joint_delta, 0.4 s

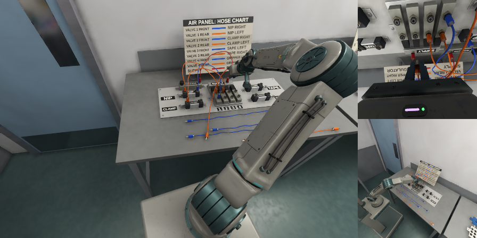R joints 70 41 45 93 156 -22 167, 614 -371 142, 60 -10 -79, 15 99 -1, 12. Torso joints 500. Base. Camera -3 128 657, 61 -19 -77, -30 -96 0

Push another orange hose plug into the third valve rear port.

R511509474567485576500489 B500500500
